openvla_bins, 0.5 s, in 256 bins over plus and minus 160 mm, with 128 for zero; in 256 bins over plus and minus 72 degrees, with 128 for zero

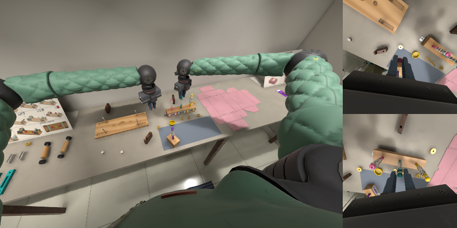R 74 -124 798, 0 65 76, 75 -50 43, 21. L -112 -41 677, 0 65 76, 81 -45 38, 13. Base. Head -17 49. Camera 695, 0 -65 -76

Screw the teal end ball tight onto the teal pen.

128 128 128 128 154 158 21 128 128 128 128 128 128 19 128 128 128 128 128
